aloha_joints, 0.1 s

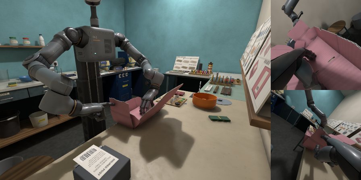R joints 15 56 -14 75 114 -78 -89, 509 -353 886, 7 32 -94, 19 92 33, 0, tips 35 77 95, 34 147 91, 6 40 65, -13 38 59. L joints 43 26 -57 78 75 -53 -51, 559 -24 836, 10 -2 -99, 3 100 -2, 96, tips 17 11 121, 29 -106 123, 6 -107 124, -18 -106 121. Torso joints 746. Base. Camera 962 -664 1204, -59 75 -30, 79 62 -1
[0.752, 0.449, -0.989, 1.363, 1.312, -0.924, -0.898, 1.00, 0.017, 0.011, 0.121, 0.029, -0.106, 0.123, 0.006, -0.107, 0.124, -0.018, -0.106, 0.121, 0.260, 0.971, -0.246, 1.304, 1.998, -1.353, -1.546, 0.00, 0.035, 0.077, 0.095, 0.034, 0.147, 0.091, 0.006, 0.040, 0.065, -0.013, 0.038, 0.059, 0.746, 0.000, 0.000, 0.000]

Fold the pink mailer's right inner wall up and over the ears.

[0.755, 0.429, -1.003, 1.320, 1.315, -0.928, -0.915, 0.90, 0.017, 0.008, 0.122, 0.029, -0.107, 0.123, 0.006, -0.103, 0.126, -0.018, -0.107, 0.121, 0.396, 0.911, -0.299, 1.204, 1.973, -1.464, -1.586, 0.00, 0.035, 0.077, 0.095, 0.033, 0.141, 0.097, 0.006, 0.040, 0.065, -0.013, 0.038, 0.060, 0.745, 0.000, 0.000, 0.000]
